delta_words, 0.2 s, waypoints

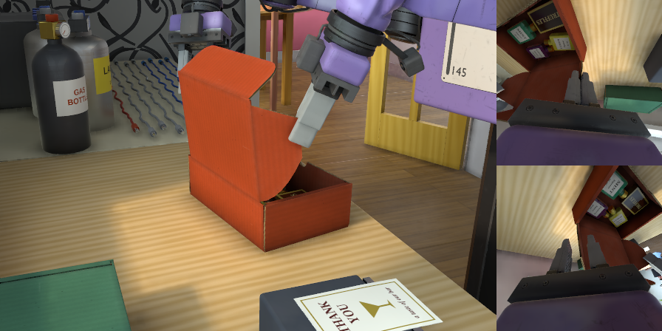R -85 215 917, -5 89 -45, 95 -10 -30, 32. L 69 215 679, -39 92 11, -1 12 -99, 6. Base. Camera 1119, 0 36 93, 100 0 0

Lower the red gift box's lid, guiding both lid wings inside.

R down 1 tipaway 0 close 32 L up 1 tipaway 0 close 6 B500500500
